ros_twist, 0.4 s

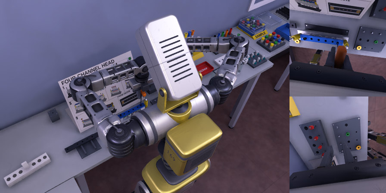R 407 -289 173, 0 0 -100, -100 -3 0, 27. L 352 -52 194, -1 0 -100, -6 -100 0, 15. Base. Camera -383 428 1216, 54 -37 -76, -53 -84 3

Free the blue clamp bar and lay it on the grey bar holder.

right_twist: {linear: {x: 0.000, y: 0.000, z: 0.000}, angular: {x: 0.00, y: 0.00, z: 0.00}}
right_gripper: {position: 0.027}
left_twist: {linear: {x: -0.003, y: -0.004, z: 0.000}, angular: {x: 0.01, y: 0.01, z: -2.07}}
left_gripper: {position: 0.000}
cmd_vel: {linear: {x: 0.000, y: 0.000}, angular: {z: 0.000}}
